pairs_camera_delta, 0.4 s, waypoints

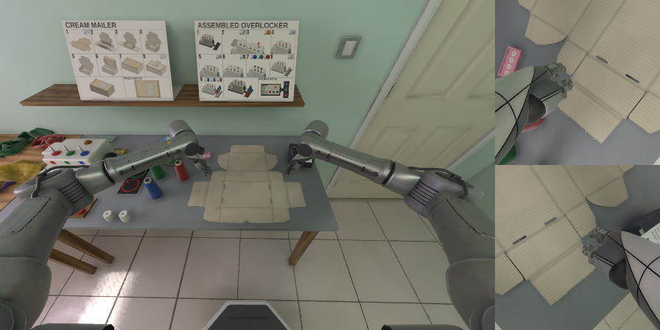R 229 75 747, 19 96 21, -27 -15 95, 39, tips 30 105 101, 29 155 105, 5 166 110, -19 156 105. L -225 73 749, -20 96 21, -29 15 -95, 39, tips 30 -105 101, 29 -155 104, 5 -166 110, -19 -157 105. Base. Head 0 46. Camera 1447, 0 -69 -72

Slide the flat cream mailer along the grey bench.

R: position x=+1 y=+6 z=+4 rotation rx=-0.2 ry=+0.2 rz=-0.2 grip=-1 thumb thumb_x=+0 thumb_y=+0 thumb_z=+0 index index_x=+0 index_y=+0 index_z=+0 middle middle_x=+0 middle_y=-1 middle_z=+1 | L: position x=-1 y=+5 z=+3 rotation rx=-0.2 ry=-0.2 rz=+0.3 grip=-1 thumb thumb_x=+0 thumb_y=+0 thumb_z=+0 index index_x=+0 index_y=+0 index_z=+0 ring ring_x=+0 ring_y=+0 ring_z=+0 | base forward=+0 left=+0 turn_left=+0.1
